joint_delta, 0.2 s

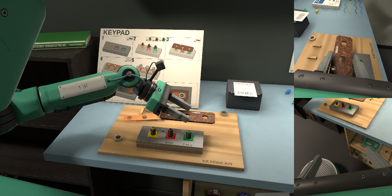R joints 0 61 40 143 -77 89 3, 374 -319 184, 49 55 -68, 72 -69 -4, 110. L joints 80 20 -79 73 -62 45 -53, 718 -90 92, 11 -86 -50, -99 -7 -9, 51. Torso joints 529. Camera 0 -205 523, 84 28 -46, 30 -95 -3

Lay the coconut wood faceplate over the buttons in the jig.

R498497500501497501498500 L501554482583503483548490 T502
